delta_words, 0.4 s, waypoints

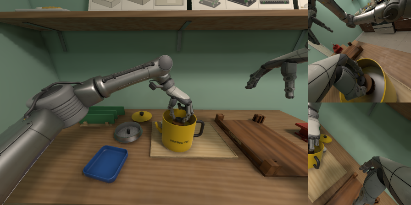R 433 118 381, 0 100 0, -24 0 97, 104, tips 9 -10 133, 25 112 135, 7 113 135, -11 113 131. L 114 260 403, 0 100 2, -95 -1 32, 29, tips 15 -27 134, 26 -73 136, 7 -73 135, -11 -44 71. Base. Head -14 24. Camera 410, 0 41 91, 100 0 0

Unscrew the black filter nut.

R right 1 tipaway 0 L right 2 near 3 tipnear 1 cw 27 close 8t500499500i500509500m500507500r500500500 B500500500 E499501
